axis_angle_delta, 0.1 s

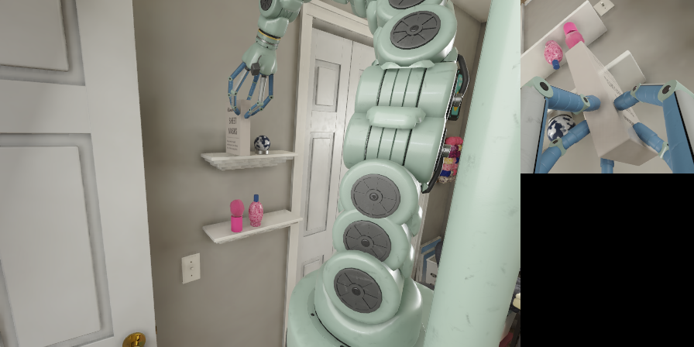R 340 -374 442, 41 -42 -81, 57 -57 59, 49, tips 0 -23 190, 21 -7 190, 21 29 191, -20 28 191, -21 -7 189. Camera 123 352 401, 21 -96 -20, -98 -22 3

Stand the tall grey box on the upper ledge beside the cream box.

position: 2.8 -2.8 -0.3; rotation: -0.50 -0.80 -0.34 0.9; gripper: 3.5; thumb: 0.0 0.8 -0.2; index: -1.1 0.7 -0.4; middle: -1.5 -1.7 -0.6; ring: 1.5 -1.7 -0.7; little: 0.9 0.6 -0.4
